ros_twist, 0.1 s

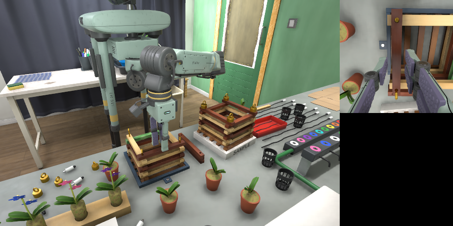R 668 -102 128, 0 0 -100, -100 0 0, 28. Base. Camera 1097 -298 471, -79 41 -46, 47 88 -1

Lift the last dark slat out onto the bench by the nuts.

twist: {linear: {x: -0.006, y: -0.002, z: -0.039}, angular: {x: 0.02, y: 0.01, z: -0.02}}
gripper: {position: 0.028}
cmd_vel: {linear: {x: 0.000, y: 0.000}, angular: {z: 0.00}}
